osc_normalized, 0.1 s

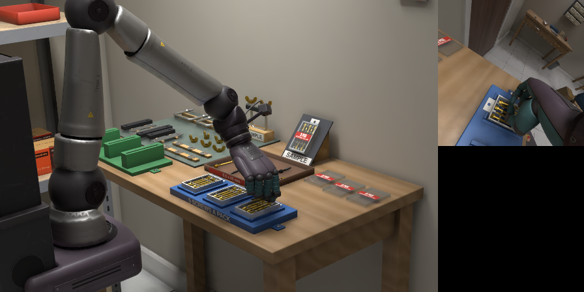R 421 -157 43, 8 5 -100, -6 -100 -5, 0, tips 18 38 106, 19 54 108, 7 44 64, -10 42 57, -22 42 52. Base. Camera -537 -1192 653, 60 74 -32, 77 -64 -4

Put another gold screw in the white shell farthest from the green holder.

[0.004, -0.008, -0.012, 0.001, 0.002, -0.025, 1.00, 0.000, 0.000, 0.000, 0.000, 0.000, 0.000, 0.000, 0.000, 0.000, 0.000, 0.000, 0.000, 0.000, 0.000, 0.000, 0.000, 0.000, 0.000]
